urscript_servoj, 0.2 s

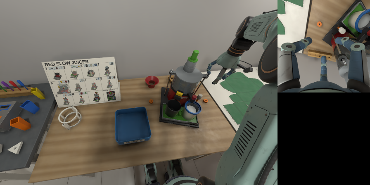R joints 34 21 78 7 71 -116, 442 -293 225, 0 -1 -100, 17 99 -1, 71, tips 0 -44 147, 38 22 147, -37 22 147. Torso joints 160. Base. Head -8 51. Camera 56 200 644, 62 -9 -78, -14 -99 0
servoj([0.6006, 0.3617, 1.3686, 0.1135, 1.2443, -2.0295])
rq_move(128)
set_thumb([0.000, -0.044, 0.147])
set_index([0.038, 0.022, 0.147])
set_middle([-0.037, 0.022, 0.147])
set_torso([0.160])
set_base([0.000, 0.000, 0.0000])
set_head([-0.1388, 0.8901])

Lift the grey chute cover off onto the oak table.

servoj([0.5691, 0.3324, 1.2706, 0.1088, 1.3692, -1.8907])
rq_move(127)
set_middle([-0.037, 0.021, 0.147])
set_head([-0.1361, 0.8901])
